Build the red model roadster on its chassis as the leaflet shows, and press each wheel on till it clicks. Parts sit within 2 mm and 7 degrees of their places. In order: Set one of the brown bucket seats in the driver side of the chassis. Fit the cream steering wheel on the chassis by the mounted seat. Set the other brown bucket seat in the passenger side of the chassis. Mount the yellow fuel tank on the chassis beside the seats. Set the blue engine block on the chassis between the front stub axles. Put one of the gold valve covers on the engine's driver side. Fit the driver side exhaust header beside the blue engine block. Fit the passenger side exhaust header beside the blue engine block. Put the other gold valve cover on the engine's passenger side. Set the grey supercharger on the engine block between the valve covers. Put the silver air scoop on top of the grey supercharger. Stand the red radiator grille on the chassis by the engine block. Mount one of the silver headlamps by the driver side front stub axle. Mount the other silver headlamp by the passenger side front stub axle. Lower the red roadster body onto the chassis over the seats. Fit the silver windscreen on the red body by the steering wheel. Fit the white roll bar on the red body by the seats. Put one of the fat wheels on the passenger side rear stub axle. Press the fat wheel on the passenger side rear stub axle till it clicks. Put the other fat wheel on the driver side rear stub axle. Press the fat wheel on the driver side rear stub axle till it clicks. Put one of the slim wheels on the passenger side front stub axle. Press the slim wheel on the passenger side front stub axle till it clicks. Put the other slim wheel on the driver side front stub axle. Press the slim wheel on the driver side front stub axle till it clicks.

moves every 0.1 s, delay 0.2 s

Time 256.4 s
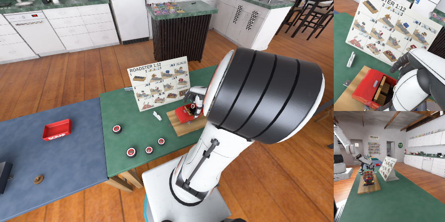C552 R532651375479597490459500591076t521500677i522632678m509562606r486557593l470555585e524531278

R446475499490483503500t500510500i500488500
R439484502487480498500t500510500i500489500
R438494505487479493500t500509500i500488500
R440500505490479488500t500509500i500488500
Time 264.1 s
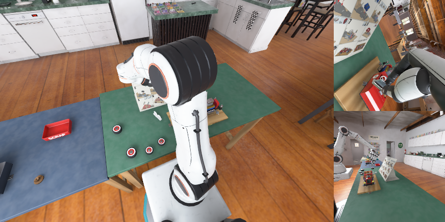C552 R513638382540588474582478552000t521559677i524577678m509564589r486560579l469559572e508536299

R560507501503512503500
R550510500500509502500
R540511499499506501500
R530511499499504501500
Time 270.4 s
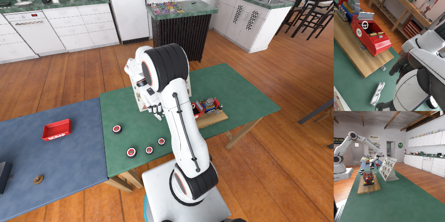C552 R482665380502600501568500427059t521512677i521621678m508562606r486557593l469556584e497550322

hold
hold
R501507499500501501500
R501514500
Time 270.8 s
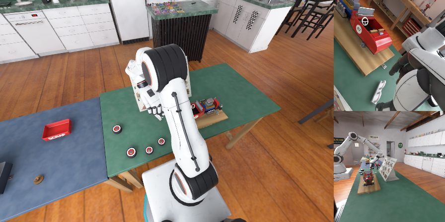C552 R482667380500600501568501426059t521512677i521621678m508562606r486557593l469556584e497550322

R501518499
R501516499
R501516499
R501515499
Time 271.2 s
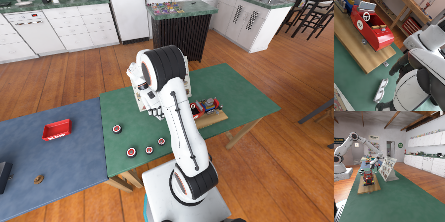C552 R482673380500600501567501426059t521512677i521621678m508562606r486557593l469556584e496552325

R501511499
R501507499
hold
hold
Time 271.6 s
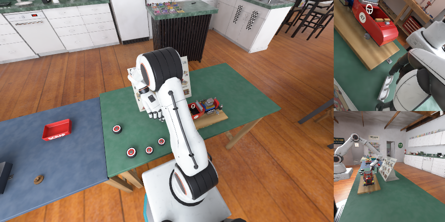C552 R482679380500600501567501426059t521512677i521621678m508562606r486557593l469556584e495554327

R501500500t500506500i500498500
R501499500t500508500i500496500
Rt500507500
Rt500505500i500495500
Ri500495500
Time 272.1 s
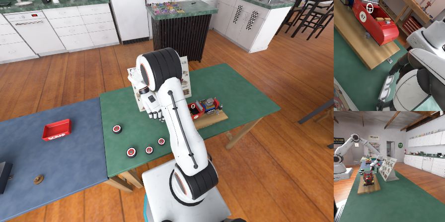C552 R482679380500600500567500426052t521518677i521619678m508562606r486557593l469556584e495554327

Rt500503500i500495500
Rt500503500i500495500
Rt500499500i501500500
Rt501503500i501495500m500500499r500500499
Rt501509499i501491499m501499495r500500496l501500496
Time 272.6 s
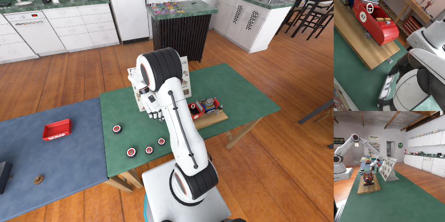C552 R482679380500600501567501426046t521521677i522615678m508562605r486557593l469556584e495554327

R501497499t501513499i501487499l501501496
R502487499m500500495r500500496
R505474499500502500500t501513498i501487499m500500495r500500496l501501497
R511463498500504500500t500514498r500500496l501501497
R517457497500506500500i501487499m500500496r500501496l501501497
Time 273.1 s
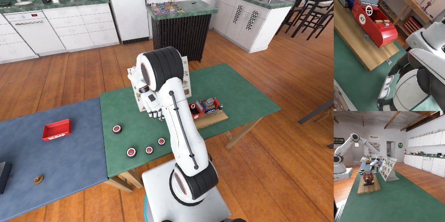C552 R483673380499600501566501425044t522523677i522613678m509562599r486557588l470557580e497552325

R524457495500508500500m500500496r500501496l500501497
R530461494499509500500
R536466493499510499500m500500496r500501496l500501497
R541471493499510499500
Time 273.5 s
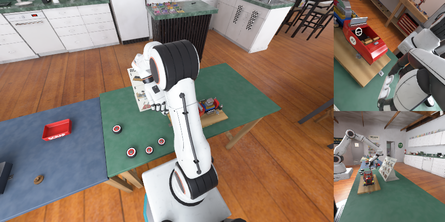C552 R492655378498600501558502418043t521523676i522613678m509562594r486558584l470558575e505544317

R545478492499510499500m500501497r499501497l500501497
R546485491499509499500
R543492492500508499500t502513499m500502498r499502499
R539498492499507499500
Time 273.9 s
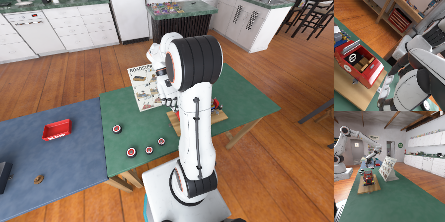C552 R511645375499600501545502411043t521523676i522613678m509563590r486559580l469559572e514539310

R532503494499505499500
R524507495500503498500
R515509497500502498500
R508509498
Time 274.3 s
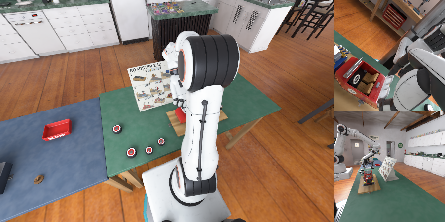C552 R524646373499600501538502408044t522523677i522613678m509564589r485560580l469559572e519538308

R504508499
R501505499
R500503499
hold
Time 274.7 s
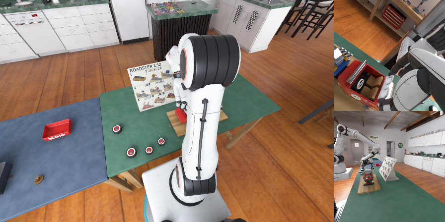C552 R527650372500600501537501407044t522523677i522613678m509564589r485560580l469559572e519539309

hold
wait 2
R499500500499500500500
R498501500
R499503500
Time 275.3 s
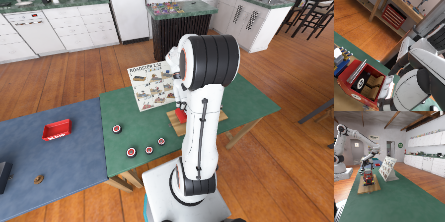C552 R526650372500600500537500407044t522523677i522613678m509564589r485560580l469559572e519539310

R500504499
R501504499
R501503499
R500503499
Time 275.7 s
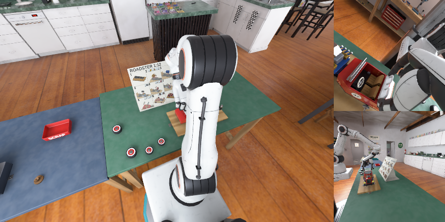C552 R526652372500600500537500407044t522523677i522613678m509564589r485560580l469559572e519539311

R500504499
R500504499
R501504499
R500499499
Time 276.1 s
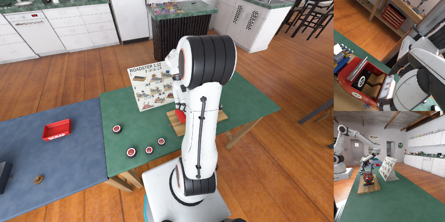C552 R526653372500600500537500407045t522523677i522614678m509564589r485560580l469559572e519540312

R500499499
hold
Rt500513498r500501499
hold
hold
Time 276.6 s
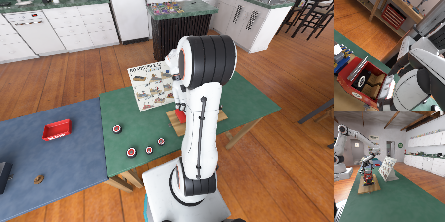C552 R526653372500600500537500407044t522523677i522613678m509564589r486561579l469559572e519539311

R501500499t500510499i501490499
R501499499t500503500i500497500
Rt500499500i500501500
Rt500499500i500501500
Rt500498500i500502500
Rt500498500i500502500
Rt500493500i500505500m500499503r500499502l500499502
Rt500491500i500507500m500499508l501496504
Ri500504500m500497511r500497508l500499506
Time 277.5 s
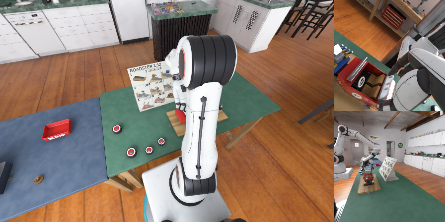C552 R526653372500600500537500407053t522517677i521619678m509563591r486560580l469559573e519539311

Ri500501500m500499510r500498505l502497506
R500497500m500500508r500496506l501499508
R500486500r500498505
R499475499m500500503
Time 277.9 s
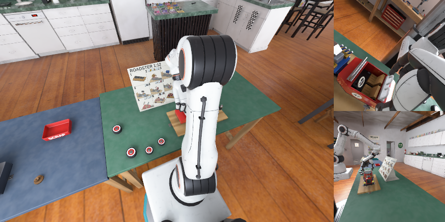C552 R526653372500600500537500407059t522512677i521622678m509562602r486557587l470555580e519539311

R491475497500499499500r500500503l501500502
R480483495501496498500t500502500i500498500r500501503
R463495492501492497500t500505500i500495500
R449504489502489495500
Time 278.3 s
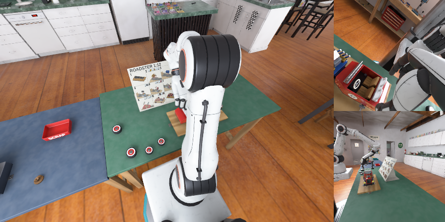C552 R522643372501600501540500408058t522512677i521621678m509562605r486556592l470555584e517537306

R441510487503485494500t500504500i500495500
R438511487504481494500t500504500i500495500
R437512486505479495500
R437513486506478495500t499500500i500499500
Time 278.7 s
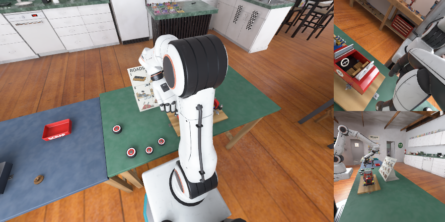C552 R495647367511599508562499422049t522518677i521614678m509562605r486557593l470555585e508538304

R438513485507477495500t500504500i500495500m500500499r500500499l500500499
R438514485508476496500t500501500i500499500m500500501r500500501l500501500
R439514485508476497500t500503500i500497500m500501500r500501500l500500499
R439514485508476497500t499500500i500502500m500500501r500500501l500500501
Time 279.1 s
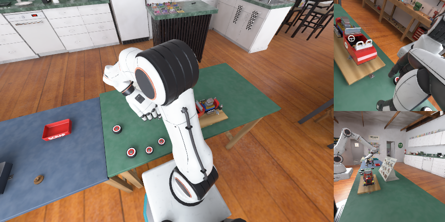C552 R471653362515597521583499444044t522520677i521610678m509562605r486557593l470556584e495540301

R440514486509477498500
R440515486509478499500
R442515487507480500500
R444516488506482501500t501500500
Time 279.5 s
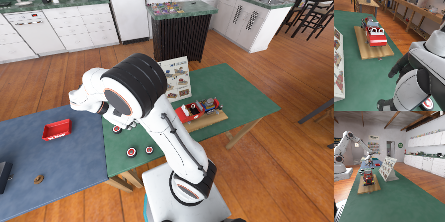C552 R440660356510591540598499479045t521520677i521612678m509562606r486557594l469555585e480545297

R452515490505486502500
R461515491504489502500
R475514495503493501500
R488513498501496501500
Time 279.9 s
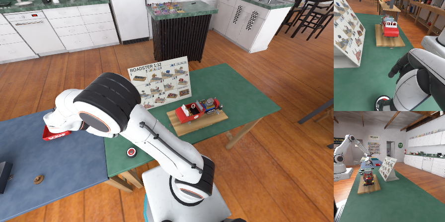C552 R420666352502588547600499497045t522520677i521612678m509562606r486557594l469555585e468553293

R497508501
hold
R501499500
R501499499500500501500
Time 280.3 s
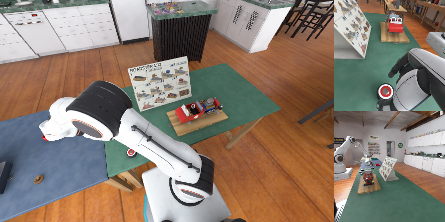C552 R418669352500588548600500500045t522520677i521612678m509562606r486557594l469555585e465555293

R501499500
R501500500
R502506500
R502514500
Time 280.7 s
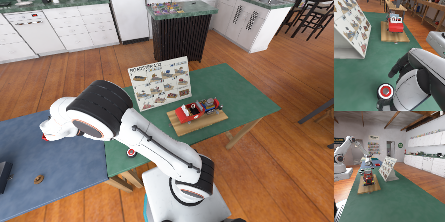C552 R418670352500588548600501500045t522520677i521612678m509562606r486557594l469555585e465555293

R502519500
R501519500t500503500i500497500
R501512500t500506500i500495500
R501505500i500495500
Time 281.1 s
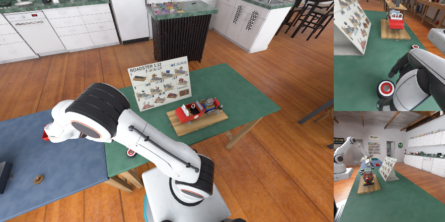C552 R418677352500588548600500499045t522521677i521612678m509562606r486557594l469555585e462558294

Rt500505500i500495500
Rt500505500i500495500
Ri500495500
Rt500505500i500494500
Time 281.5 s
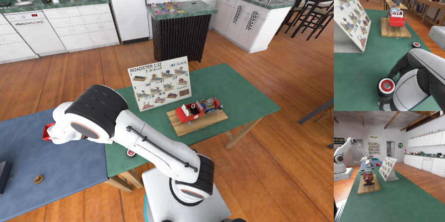C552 R418679352500588548600501500034t522528677i522605678m509562606r486557594l469555585e461559294

Rt500505499i500495499m500500499r500500499l501500499
Rt500512498i501488498m500500496r500501496l501501496
Rt501520496i502481496m500499495r500500496
Rt501520496i502480496m500500495r500500496l501501496
Rt501522495i502479495m500500495r500500496l501501496
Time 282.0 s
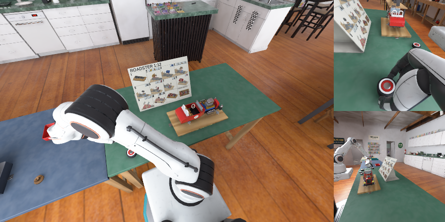C552 R418679352500588547600501500031t522530677i521603678m509561601r486557590l470556581e461559294

Rm500500495r500500496
R502499500m500500496r500501496l500501497
Rt502521496m500500496r500501496l500500497
Rm500500496r499501496l500501497
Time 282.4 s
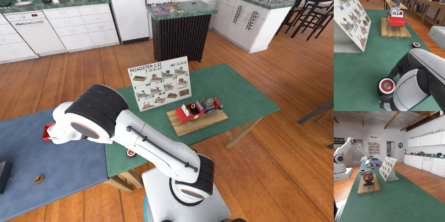C552 R418679352500588547600501500031t521530676i521603678m509561596r486557585l470558577e461559294

Rm500500496r499501496l500501497
hold
Rm500502498r500502498l500501498
R502492500499501500500
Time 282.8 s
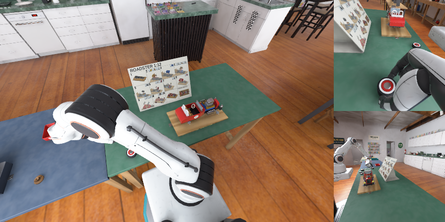C552 R418679352500588547600501500031t521530677i521603678m509561591r486558581l469559574e461559294

R503479500498503500500
R507464500496508500500m500501499r499502499
R513452501493514500500
R520445502490519500500
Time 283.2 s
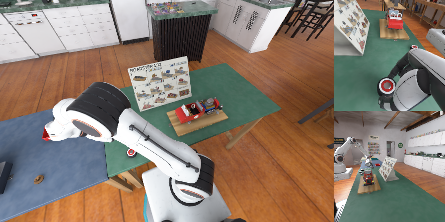C552 R421668352503590543600500491032t521530677i521602678m509564590r486561580l469560573e465556294

R526443502488523501500
R531445502486526502500
R536447502485529503500
R542451503485531505500
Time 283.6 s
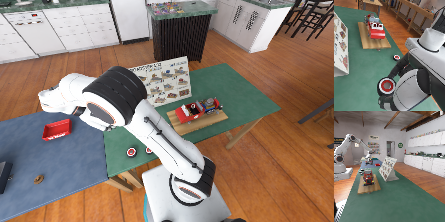C552 R431647352511596525593499463032t521530677i521602678m509564589r485561580l469560573e476549299

R547456502485533507500
R551462502485533509500
R553468501486533511500
R555475500488532512500
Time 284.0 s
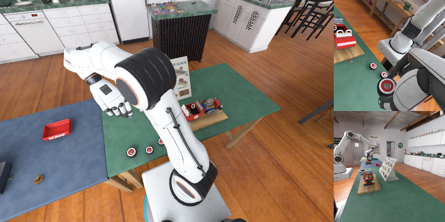C552 R450628351504600499566496425032t521530677i521602678m509564589r485561580l469560573e493542304

R556481498490531512500
R554488497492530513500
R552494497493528513500
R551498497495527513500
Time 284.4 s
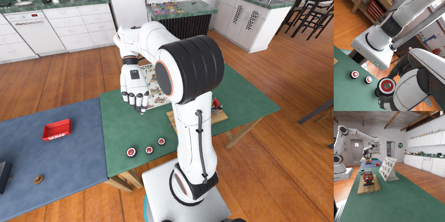C552 R474619350476596487521492403032t521530677i521602678m509564589r485561580l469560573e512535298

R549503496497526513500
R547507495498526513500
R545511495500524512500
R544515495502524512500
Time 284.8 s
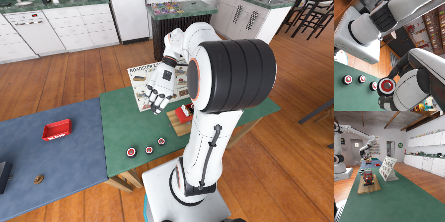C552 R491620349455589495488489401032t521530677i521602678m509564589r485561580l469560573e522532288

R542518494502524511500
R541523494503524511500
R539528494505524511500
R538531494506524510500
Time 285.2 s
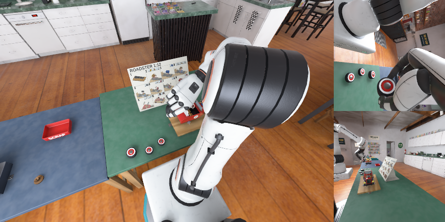C552 R511629348439577521451485414032t522530677i521602678m509564589r485561580l469560573e526532284

R537537494508525509500
R536543494509526509500
R533547495509525508500
R528548496509523506500
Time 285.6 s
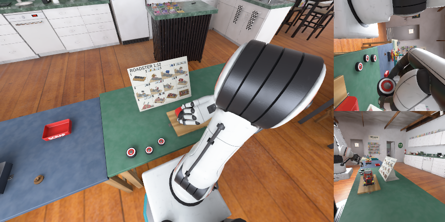C552 R527645348441561553425483436032t522530677i521602678m509564589r485561580l469560573e535533288

R522546497507519504500
R516540498506515502500
R510533500504511500500
R505527501503508500500
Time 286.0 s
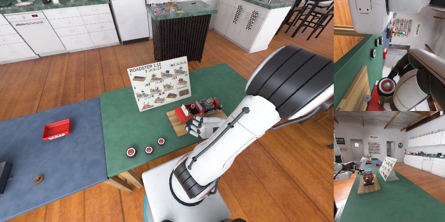C552 R536662348452550572413482455032t522530677i521602678m509564589r485561580l469560573e555540295

R502520502502506500500
R501515503501505499500t500521496
R499508504
R498502504
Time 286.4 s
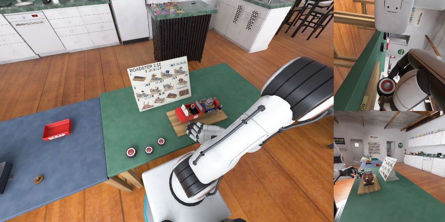C552 R538672350460546579408483464032t521530677i521602678m509564589r485561580l469560573e565546297

R499500503
hold
R499499500
hold
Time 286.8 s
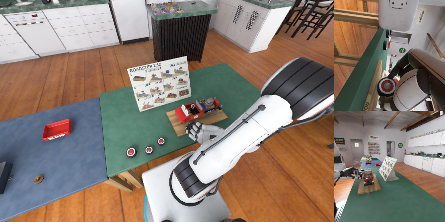C552 R538672351460547579408483464032t520530677i521602678m509564589r485561580l469560573e565546298

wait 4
R498500500
hold
Rt502521496
hold
